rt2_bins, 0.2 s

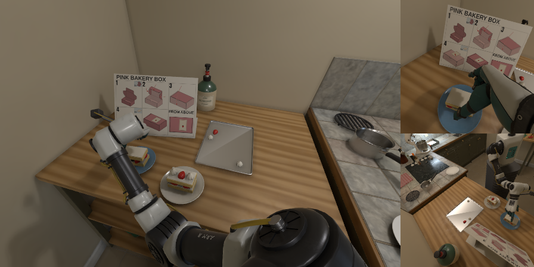R 626 -231 986, 39 20 -90, 57 -82 6, 70, tips 15 -12 123, 15 102 125, 6 43 74, -10 40 66, -21 39 59. Base. Head -45 37. Camera 76 -63 1446, 54 -56 -63, -70 -71 3

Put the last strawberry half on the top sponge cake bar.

0 126 121 131 123 126 132 82 128 131 129 127 123 129 128 128 128 128 128 128 128 128 128 128 128 128 128 128
